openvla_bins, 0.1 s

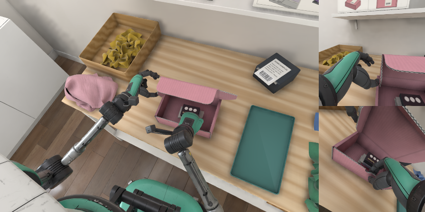R 113 88 756, 19 41 89, 34 -88 33, 0, tips 16 43 121, 23 54 123, 7 54 123, -10 43 56, -22 42 51. L -12 -83 758, 77 0 64, 13 98 -15, 52, tips 15 -13 124, 24 -80 125, 6 -80 126, -10 -40 66, -21 -39 59. Base. Camera 776, -19 -44 -88

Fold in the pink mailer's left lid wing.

128 128 128 128 128 128 0 128 128 128 128 128 128 128 128 128 128 128 128 128 128 128 130 128 127 123 141 133 153 128 128 128 128 127 128 128 127 128 128 128 128 128 128 128 128 128 128
